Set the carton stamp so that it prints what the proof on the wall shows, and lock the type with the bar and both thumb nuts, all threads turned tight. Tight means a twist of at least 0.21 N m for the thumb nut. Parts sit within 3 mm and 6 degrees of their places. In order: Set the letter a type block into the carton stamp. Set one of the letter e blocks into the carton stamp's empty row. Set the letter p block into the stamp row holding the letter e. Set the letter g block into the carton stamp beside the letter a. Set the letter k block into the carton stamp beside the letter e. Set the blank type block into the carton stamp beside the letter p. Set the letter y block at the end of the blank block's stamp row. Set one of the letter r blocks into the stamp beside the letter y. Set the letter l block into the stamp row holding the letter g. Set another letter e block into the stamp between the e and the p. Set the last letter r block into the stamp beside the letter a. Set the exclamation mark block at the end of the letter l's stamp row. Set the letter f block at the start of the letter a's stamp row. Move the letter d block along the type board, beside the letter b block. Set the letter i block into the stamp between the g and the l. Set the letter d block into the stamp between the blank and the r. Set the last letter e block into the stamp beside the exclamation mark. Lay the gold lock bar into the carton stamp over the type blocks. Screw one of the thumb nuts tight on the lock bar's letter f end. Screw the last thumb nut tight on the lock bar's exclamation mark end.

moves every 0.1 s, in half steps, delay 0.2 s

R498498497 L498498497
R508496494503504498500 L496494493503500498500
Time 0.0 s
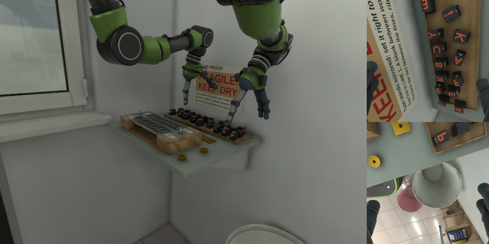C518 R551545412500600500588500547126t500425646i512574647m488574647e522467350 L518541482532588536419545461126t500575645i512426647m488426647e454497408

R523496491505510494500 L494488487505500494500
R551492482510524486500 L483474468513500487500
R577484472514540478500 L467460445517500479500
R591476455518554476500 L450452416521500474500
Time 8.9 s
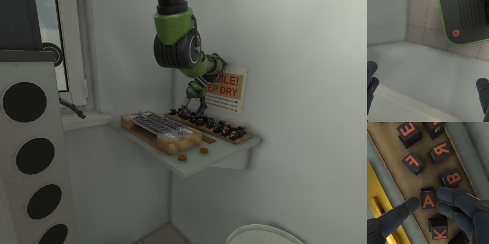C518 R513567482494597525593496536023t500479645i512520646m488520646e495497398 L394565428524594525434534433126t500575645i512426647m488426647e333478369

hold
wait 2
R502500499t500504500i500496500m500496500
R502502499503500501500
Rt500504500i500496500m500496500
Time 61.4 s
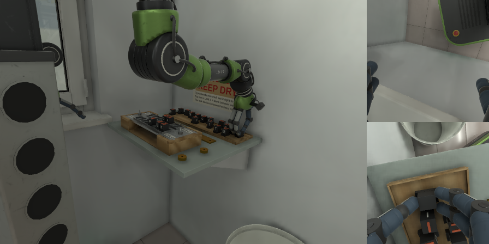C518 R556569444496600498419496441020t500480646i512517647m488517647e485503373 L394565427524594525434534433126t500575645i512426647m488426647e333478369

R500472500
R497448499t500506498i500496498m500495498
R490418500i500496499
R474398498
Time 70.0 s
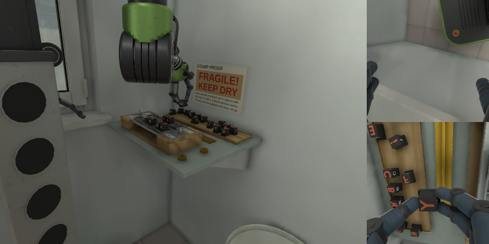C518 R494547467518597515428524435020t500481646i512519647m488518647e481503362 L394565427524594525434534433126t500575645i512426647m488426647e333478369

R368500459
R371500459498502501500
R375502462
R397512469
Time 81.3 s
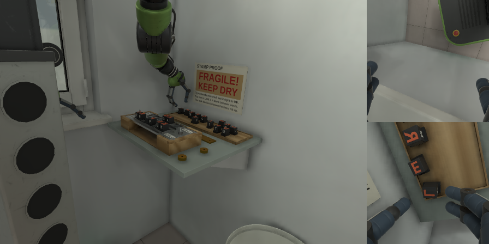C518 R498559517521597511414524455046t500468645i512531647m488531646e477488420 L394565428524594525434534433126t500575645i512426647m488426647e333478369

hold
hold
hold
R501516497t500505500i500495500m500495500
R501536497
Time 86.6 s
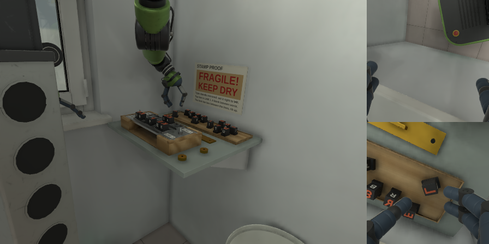C518 R491557502513599507412508546044t500469645i512530647m488530646e476487422 L394565427524594525434534433126t500575645i512426647m488426647e333478369

R493500486531590532500
R490500482531590535500
R488500479530592533500
R488500482525594529500
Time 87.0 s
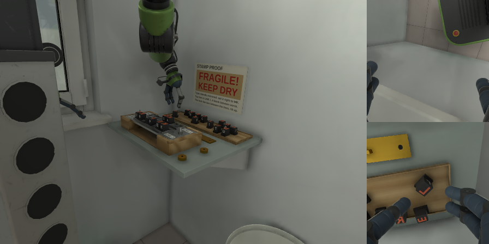C518 R490557501504598521449484584045t500468645i512531647m488531646e481490417 L394565428524594525434534433126t500575645i512426647m488426647e333478369

R487500485515596529500
R488500486506596530500
R487502487496594529500
R489500491490592528500
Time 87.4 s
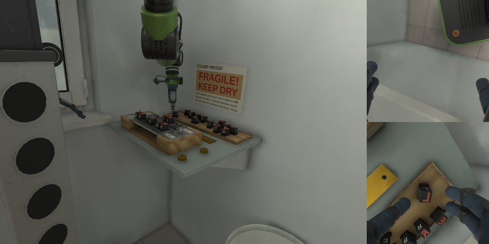C518 R488558498503594533506467594046t500468645i512531647m488531646e483493410 L394565427524594525434534433126t500575645i512426647m488426647e333478369

R493500493487588528500
R498500497485586527500
R503500501484584523500
R508500504482584520500
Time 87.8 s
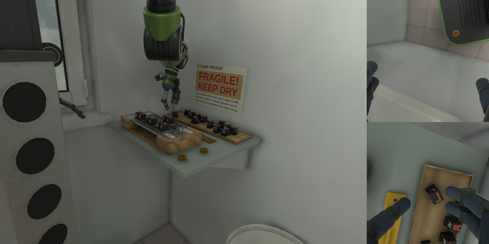C518 R486558497503596526560477577046t500468645i512531647m488531646e486493410 L394565428524594525434534433126t500575645i512426647m488426647e333478369

R513500508480584513500
R514500510479584512500
R516500513478582507500
R516500513479580505500
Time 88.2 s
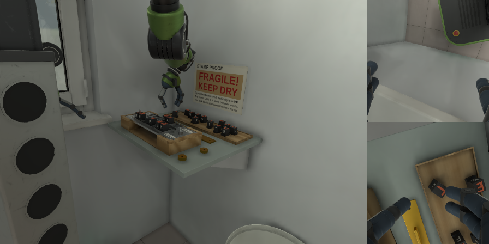C518 R487558498503599513592492539046t500468645i512531647m488531646e488492413 L394565428524594525434534433126t500575645i512426647m488426647e333478369

R517500515486568500500
R520498515493554500500
R515498512497532499500
hold
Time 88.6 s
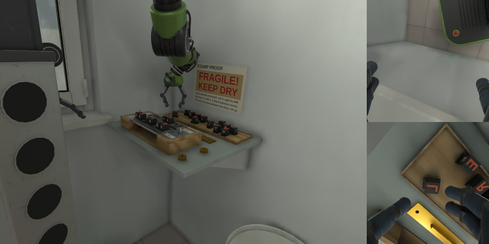C518 R490559501504600500600496495046t500468645i512531647m488531646e490490415 L394565428524594525434534433126t500575645i512426647m488426647e333478369

hold
R501500497502500499500
hold
hold
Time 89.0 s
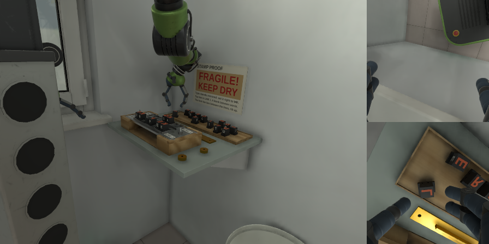C518 R492558502504600499599496485046t500468645i512531647m488531646e490490416 L394565428524594525434534433126t500575645i512426647m488426647e333478369

hold
hold
R501498497
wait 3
R499516496t500505500i500495500m500495500
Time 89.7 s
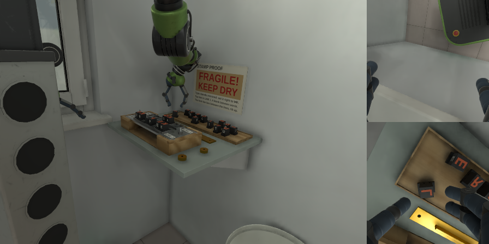C518 R492559502504600500599496485046t500468645i512531647m488531646e490490415 L394565428524594525434534433126t500575645i512426647m488426647e333478369

R498534497500502500500
R498548497t500505500i500495500
R498548497t500505500i500495500m500495500
R499532496t500505500i500495500m500495500
R501514497t500505500i500495500m500495500
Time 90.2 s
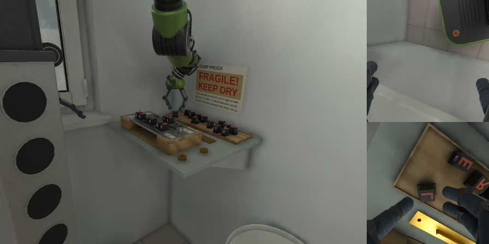C518 R491564502504600499599496484036t500473645i512526647m488526646e490489417 L394565428524594525434534433126t500575645i512426647m488426647e333478369

Rt500505500i500495500m500495500
Rt500505500i500495500m500495500
Rt500505500i500495500m500495500
Rt500505500i500495500m500495500
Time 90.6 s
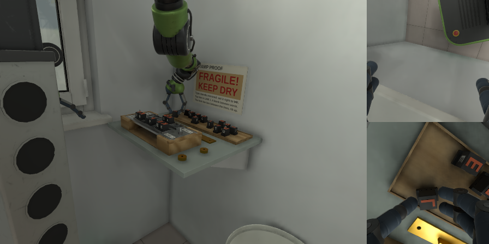C518 R491568501504600499599496484024t500479645i512521647m488521646e490489417 L394565428524594525434534433126t500575645i512426647m488426647e333478369

Rt500501500i500499500m500499500
R499492498t500504499i500497499m500498499
R501472497504502499500t500505498m500497499
R499444496509500499500t500506498i500495499m500495499
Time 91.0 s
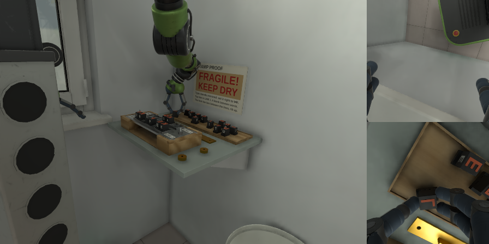C518 R491567501504600499599496484020t500481646i512518647m488518647e490489417 L394565428524594525434534433126t500575645i512426647m488426647e333478369

R499410491516494499500
R497390485522480497500
R494406473524454493500i500495498
R489438462527428486500
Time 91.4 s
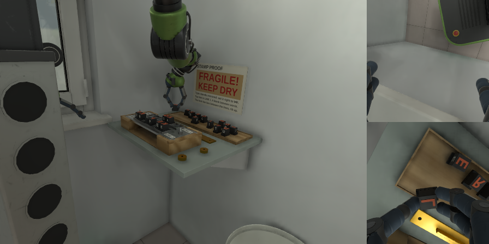C518 R491554501505600508599496487019t500482646i512518647m488518647e489493410 L394565428524594525434534433126t500575645i512426647m488426647e333478369

R485472457525412480500
R484490455525406476500
R487498456523406470500
R486500454525408466500
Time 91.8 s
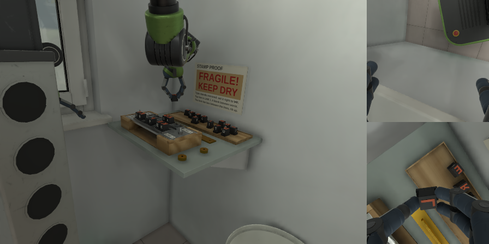C518 R489546495506596527593485532019t500482646i512518647m488518647e487497401 L394565428524594525434534433126t500575645i512426647m488426647e333478369

R486500454525410462500
R486500454522410458500
R486498459518408456500
R489498462513406455500
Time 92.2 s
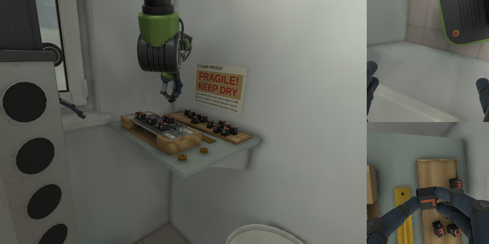C518 R487546488507589545557459571019t500482646i512518647m488518647e483501390 L394565428524594525434534433126t500575645i512426647m488426647e333478369

R489498466507404457500
R490500468500402457500
R490500468492402457500
R490498468487402456500
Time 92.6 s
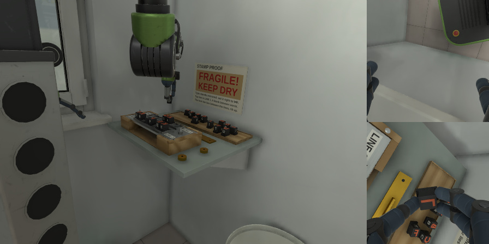C518 R485546482501585553498447585019t500482646i512518647m488518647e481502382 L394565427524594525434534433126t500575645i512426647m488426647e333478369

R489498466481404457500
R489498466476406461500
R489498466474410462500
R488496465475412466500
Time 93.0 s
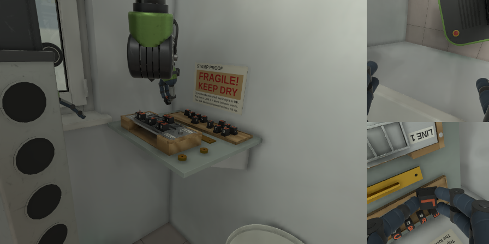C518 R483546476495590543439463570019t500482646i512518647m488518647e480503379 L394565427524594525434534433126t500575645i512426647m488426647e333478369

R487498463475414471500
R487498463475414474500
R487500463475414478500
R487498463476414482500
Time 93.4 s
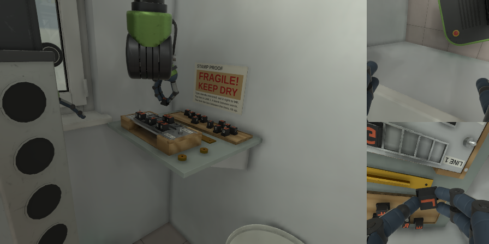C518 R481546470494596526406486532019t500482646i512518647m488518647e480503376 L394565427524594525434534433126t500575645i512426647m488426647e333478369

R489498462474412486500
R487498460474412491500
R487498463478410493500
R490502463482414495500
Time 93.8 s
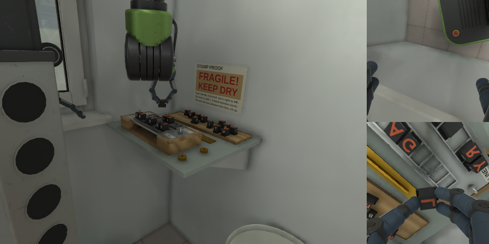C518 R479546464495599510401496487019t500482646i512518647m488518647e480503373 L394565427524594525434534433126t500575645i512426647m488426647e333478369

R491510470489426498500
R494520477496444501500
R495518486500468500500
hold
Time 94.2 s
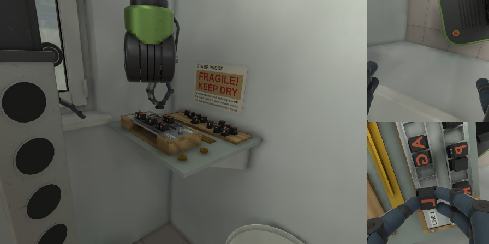C518 R477547457496600497421495439019t500482646i512518647m488518647e481503365 L394565427524594525434534433126t500575645i512426647m488426647e333478369

R499502498500496500500
hold
hold
R502522499501502502500
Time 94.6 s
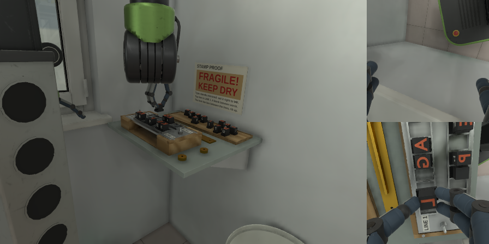C518 R476548457496600497425495434019t500482646i512518647m488518647e482503363 L394565427524594525434534433126t500575645i512426647m488426647e333478369

R500542500501504502500i500496499m500495498
R500552500
R501544502502504499500
R501528502
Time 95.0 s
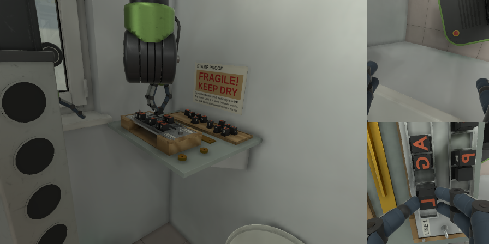C518 R476554457495600497424494435019t500482646i512518647m488518647e482503363 L394565427524594525434534433126t500575645i512426647m488426647e333478369

hold
hold
hold
Rt500504499i500497499m500496499
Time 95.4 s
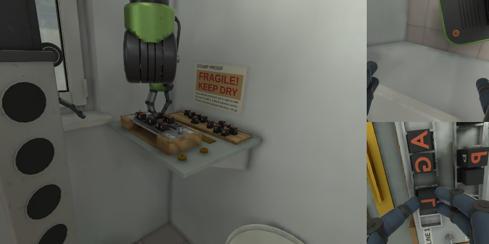C518 R476558457496600498423495436019t500482646i512518647m488518647e482503363 L394565427524594525434534433126t500575645i512426647m488426647e333478369

R499502498t500501500i500499500m500499500
R499500498t500499500i500501500m500501500
R501494497t500498500i500502500m500502500
R502476499t500497500i500504500m500504500
R506458501500502500500t500496500i500505500m500505500
R528446505501518502500t500489500i500511500m500511500
R556450508502536503500t500489500
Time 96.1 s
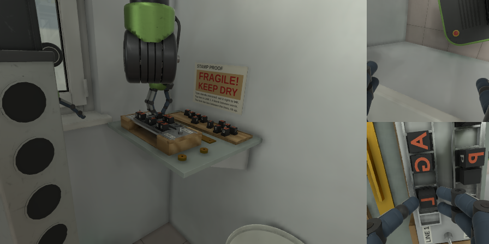C518 R476554457496600498423495436026t500478646i512521647m488521647e482503363 L394565427524594525434534433126t500575645i512426647m488426647e333478369

R589472514504556502500
R612498518504570502500
R624516519506578501500
R627522520507582500500
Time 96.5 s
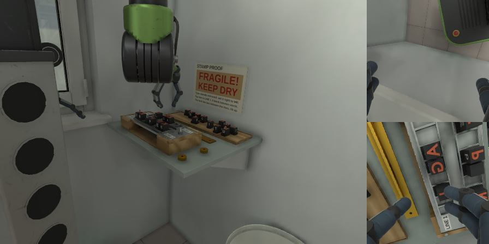C518 R486548459494600500411495455045t500468646i512530647m488530647e481503365 L394565427524594525434534433126t500575645i512426647m488426647e333478369

R628524522506582498500
R628524522505582497500
R627524520505580497500
R627522520507580496500
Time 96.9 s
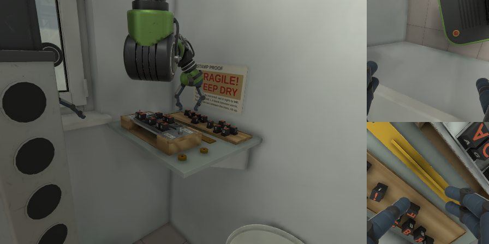C518 R511553463495600507401495509046t500467646i512531647m488531647e482503376 L394565427524594525434534433126t500575645i512426647m488426647e333478369

R626522521507580496500
R620520520505578494500
R601518516504566495500
R576512512502550496500
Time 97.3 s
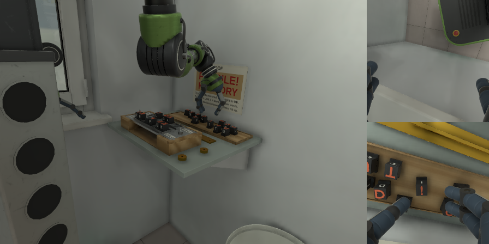C518 R533557468502599512416495554046t500467646i512531647m488531647e488501389 L394565427524594525434534433126t500575645i512426647m488426647e333478369

R544506504501530497500
hold
hold
R499498498
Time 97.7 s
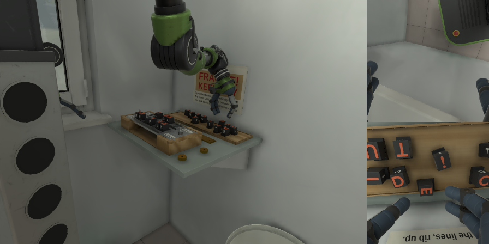C518 R544559469506599512431496572046t500467646i512531647m488531647e493498397 L394565428524594525434534433126t500575645i512426647m488426647e333478369

hold
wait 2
R500500500
R498500501
hold
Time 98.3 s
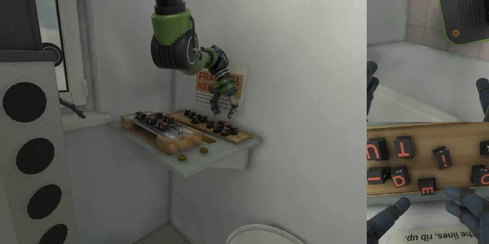C518 R544559469507599512431496572046t500467646i512531647m488531647e493498397 L394565428524594525434534433126t500575645i512426647m488426647e333478369

hold
hold
R501518497t500505500i500495500m500495500
R501536497t500506500i500494500m500494500
R501548497500502500500t500506500
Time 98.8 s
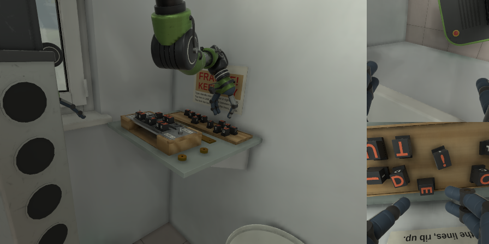C518 R544559470507599512431496572046t500467646i512531647m488531647e493498397 L394565428524594525434534433126t500575645i512426647m488426647e333478369

R499546498t500506500i500494500m500494500
R499532498t500506500i500494500m500494500
Rt500506500i500494500m500494500
Rt500506500i500494500m500494500
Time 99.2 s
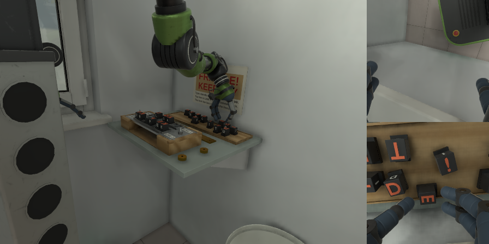C518 R544567470507599511431496572032t500475646i512524647m488524647e494498398 L394565428524594525434534433126t500575645i512426647m488426647e333478369

Rt500506500i500494500m500494500
Rt500506500i500494500m500494500
Rt500502499i500498499m500498499
Rt500505497i500496498m500496498
